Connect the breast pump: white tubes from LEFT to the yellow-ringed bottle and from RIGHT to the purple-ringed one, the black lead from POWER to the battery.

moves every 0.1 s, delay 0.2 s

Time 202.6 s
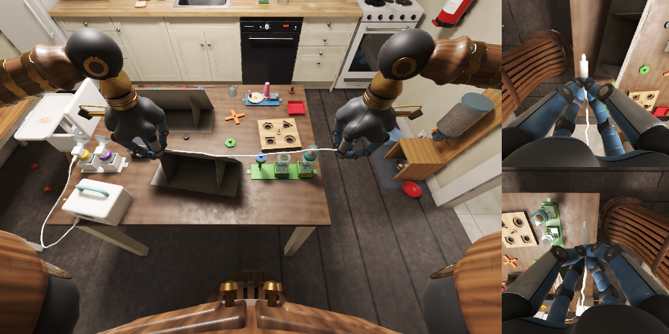C557 R566623342500600500430500429000t500493679i510501679m501510680r491502681e658547293 L430623341500600500429500571000t500507682i510498683m499490682r489499682e339565292 E500557

hold
hold
hold
hold
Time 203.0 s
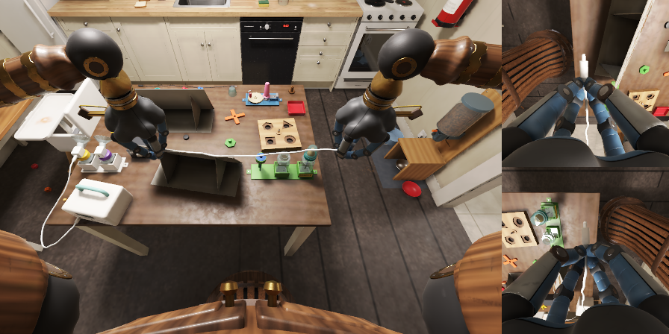C557 R566623342500600500430500429000t500493679i510501679m501510680r491502681e658547293 L430623341500600500429500571000t500507682i510498683m499490682r489499682e339565292 E500557

hold
B500503500
B499507500
B499513500
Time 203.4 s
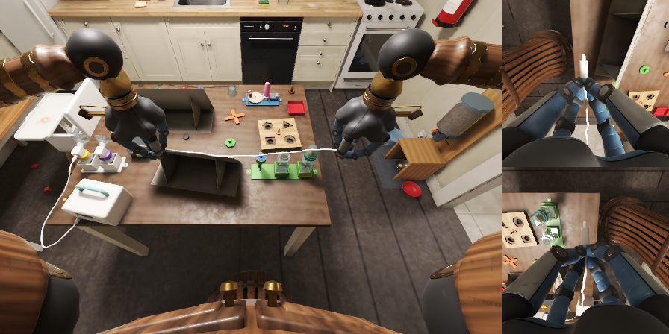C557 R566623342500600500430500429000t500493679i510501679m501510680r491502681e658547293 L430623341500600500429500571000t500507682i510498683m499490682r489499682e339565292 E500557

B498519500
B498526500
B497531500
B497536499
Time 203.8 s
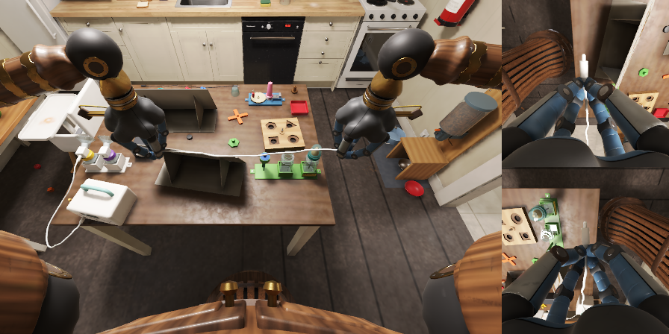C557 R565623342500600500430500429000t500493679i510501679m501510680r491502681e658547293 L429623341499600500429500571000t500507682i510498683m499490682r489499682e339565292 E500557

B496541499
B496545500
B496549500
B496553499
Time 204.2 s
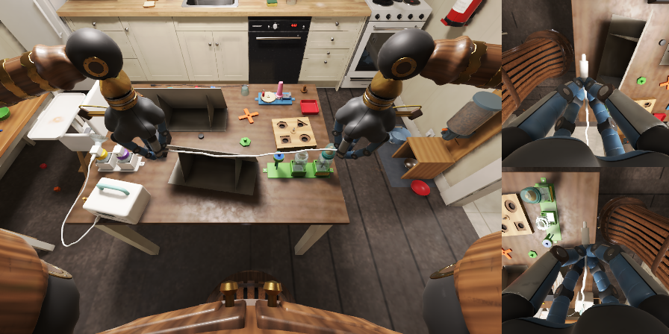C557 R566623342500600500430500429000t500493679i510501679m501510680r491502681e660546293 L430623341500600500429500571000t500507682i510498683m499490682r489499682e341565292 E500557

B495557499
B494559500
L498500498 B494561500
B494563500
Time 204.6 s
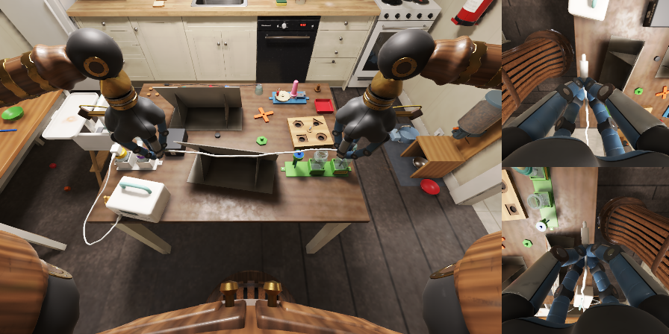C557 R566623342500600500430500429000t500493679i510501679m501510680r491502681e661547293 L430623341499600500429500571000t500507682i510498683m499490682r489499682e341565293 E500557

B495565499
B495565499
Rt500522485i468499477m499467476r534498474 B494565499
Rt500517490i476499485m499475484r526498483 B494565500
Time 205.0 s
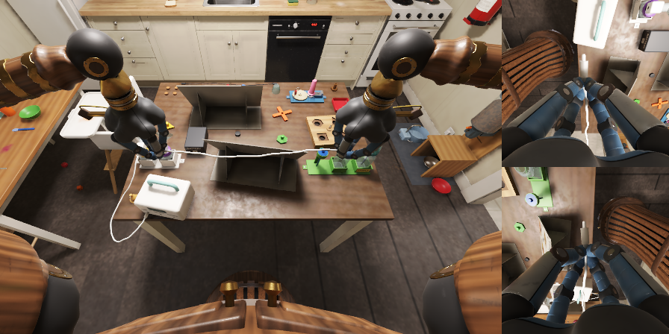C557 R566623342500600500430500429000t500493679i510501679m501510680r491502681e661547293 L430623341500600500429500571000t500507682i510498683m499490682r489499682e342565293 E500557

Rt500513493i481499489m499480488r521498487 B494564500
Rt500513492i481499488 B494562500
B495560499
Rr522498486 B495557499
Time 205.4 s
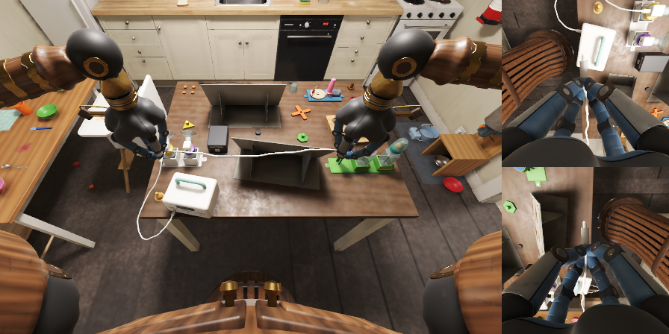C557 R566623342500600500430500429000t500492680i511501680m501511680r490502681e662547293 L430623341500600500429500571000t500507682i510498683m499490682r489500682e342565293 E500557

B495554500
Rt500514492i480499488 B496550500
B496546499
Rt500515491i478499486m499477486r524498484 B496542499
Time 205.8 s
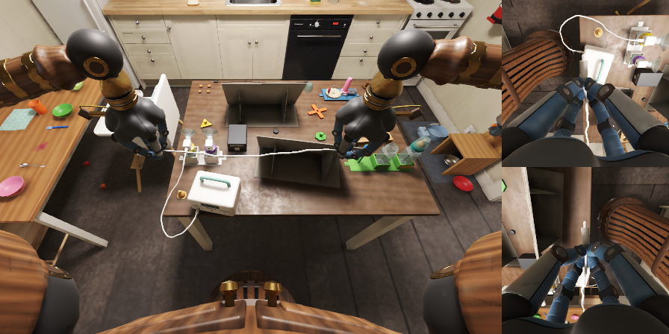C557 R566623342500600500430501429000t500492679i511501680m501511680r490502681e659547293 L430623341500600500429500571000t500507682i510498683m499490682r489500682e339565292 E500557

B497537500
B497532500
B497527500
B498521500
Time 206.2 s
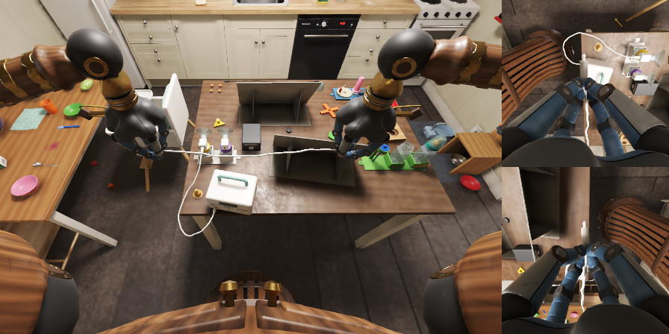C557 R566623342500600500430501429000t500492679i511501680m501511680r490502681e661547293 L430623341500600500429500571000t500507682i510498683m499490682r489500682e341565293 E500557

B499515500
B499509500
hold
Rt500514492i480499488m499480487r522498486
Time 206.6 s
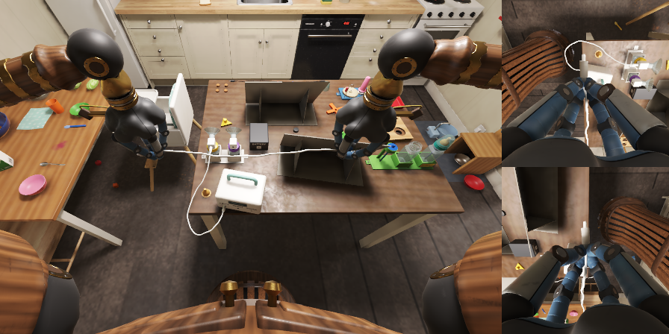C557 R566623342501600500430501429000t500492679i511501680m501511680r490502681e659547293 L430623341500600500429500571000t500507682i510498683m499490682r489500682e340565293 E500557

hold
hold
hold
hold
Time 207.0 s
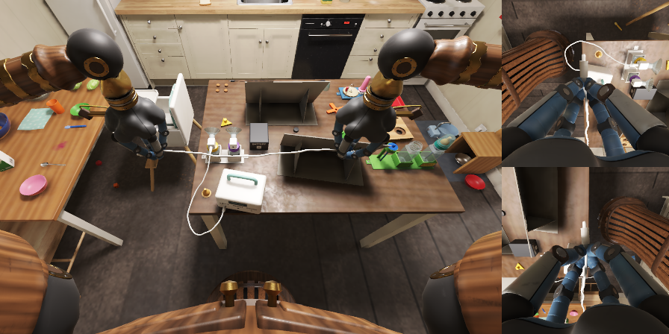C557 R566623342500600500430500429000t500492679i511501680m501511680r490502681e658547293 L430623341500600500429500571000t500507682i510498683m499490682r489500682e338565292 E500557

hold
hold
hold
hold
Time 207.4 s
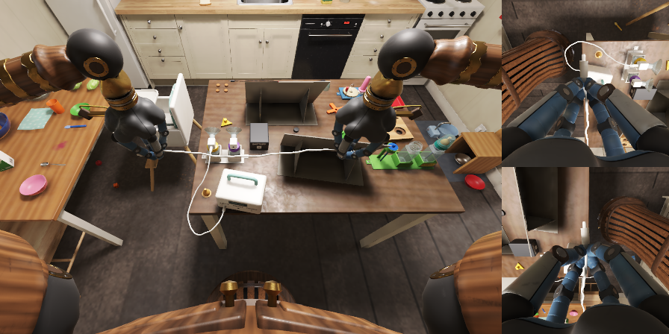C557 R566623342500600500430500429000t500492679i511501680m501511680r490502681e658547293 L430623341500600500429500571000t500507682i510498683m499490682r489500682e339565292 E500557

Rm499479487
Rt500515492i479499487m499478487r523498486
Rt500515491i478499486m499477486r524498485
Rt500516490m499476485r525498484
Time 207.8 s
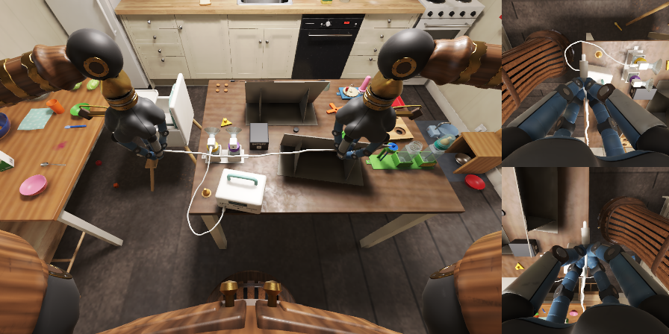C557 R566623342500600500430500429000t500492679i511501680m501511680r490502681e658547293 L430623341500600500429500571000t500507682i510498683m499490682r489500682e338565292 E500557

Ri477498486
hold
Ri476498485m499475484r526498483
Rt500517489i474499483m499473482r528498481
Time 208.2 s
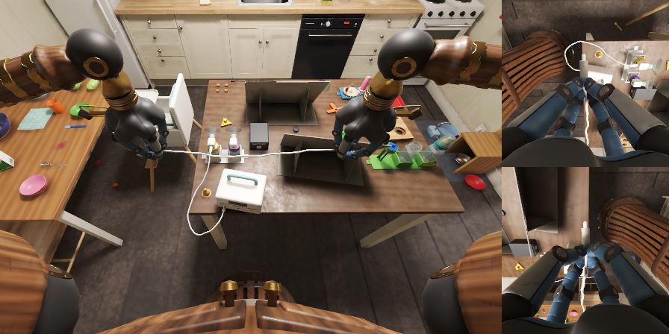C557 R566623342500600500430500429000t500492679i511502680m501511680r490502681e658547293 L430623341500600500429500571000t500507682i510498683m499490682r489500682e339565292 E500557

Rt500518489
Rt500519488i472499481m499471481r530498479
Rt500520487i471499480m499470480r531498478
Rt500521486i470499479m499469478r532498477
Ri469499478m499468478r533498476
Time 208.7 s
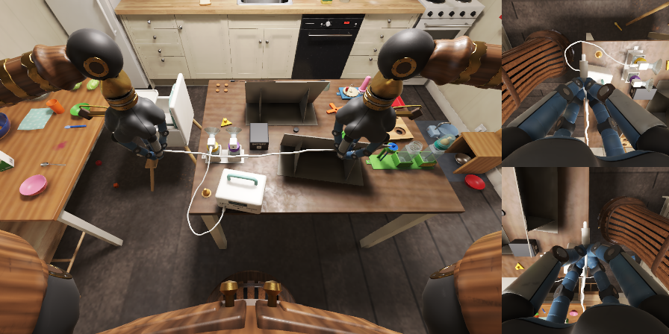C557 R566623342500600500430500429000t500493679i511501680m501511680r490502681e658547293 L430623341500600500429500571000t500507682i510498683m499490682r489500682e339565292 E500557

Rt500523485i467499476m499466476r535498474
Rm499466475
Rt500523484i466499475m499465474r536498473
Rt500524483i465499474m499464473r537498471
Rt500526482i463499472m499462471r539498469
Rr540498469
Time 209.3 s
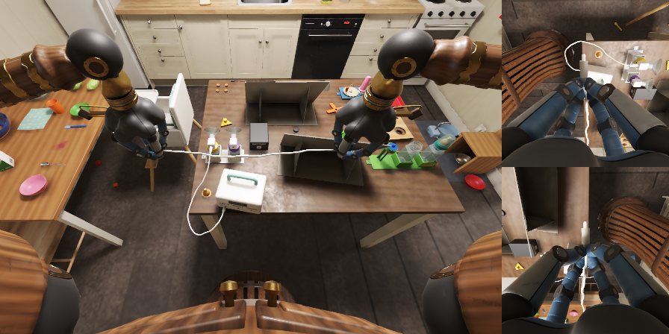C557 R566623342500600500430500429000t500493679i510501680m501511680r490502681e658547293 L430623341500600500429500571000t500507682i510498683m499490682r489500682e339565292 E500557

hold
hold
hold
hold
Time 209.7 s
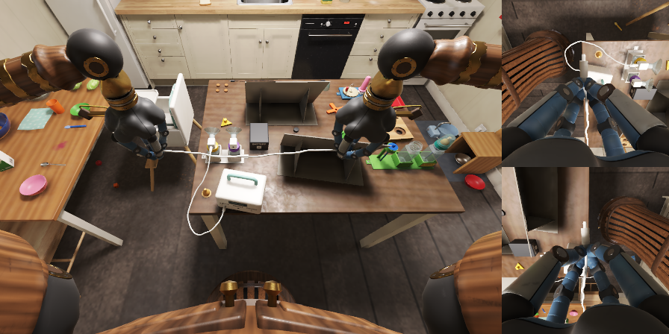C557 R566623342500600500430500429000t500493679i510501679m501511680r491502681e658547293 L430623341500600500429500571000t500507682i510498683m499490682r489500682e339565292 E500557

hold
hold
R499500498
R496503497501498500500 L501500499500502500500
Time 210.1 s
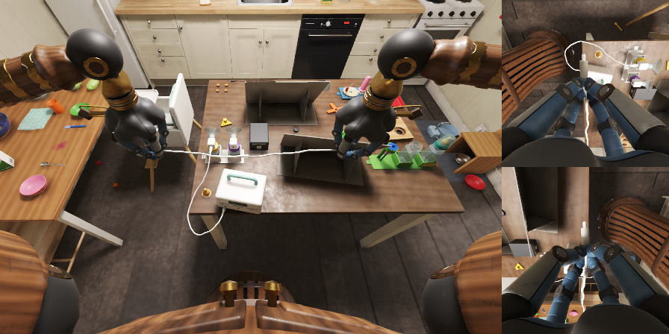C557 R566623342500600500430500429000t500493679i510501679m501511680r491502681e658547293 L430623341500600500429500571000t500507682i510498683m499490682r489500682e339565292 E500557

R491507495501496500500 L502501499500505500500
R484514492502493499500 L503502498500508500500
R478520489503490499500 L503503499500511500500
R471525487503488499500 L504505499500515500500
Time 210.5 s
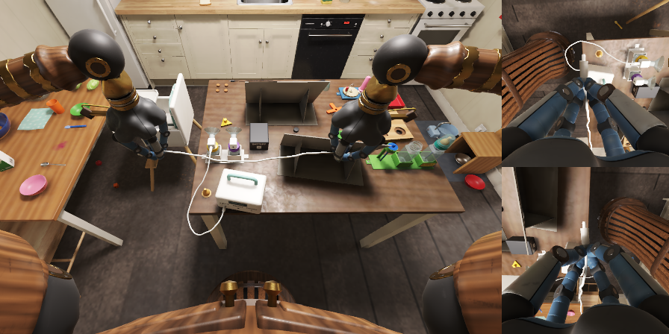C557 R563626341500600502433501426000t500493679i510501679m501511680r491502681e657548294 L430624341500600500433500574000t500507682i510498683m499490682r489500682e339565293 E500557

R467529485503486499500i463499472e482515532 L506505499500517500500
R465531484504485499500t500524484i466499475m499465474r537498472 L506505500501517500500
R466530484504485499500t500526482i463499472m499462471r540498469 L506505500501517499500
R466530485504485498500 L506505499500518499500
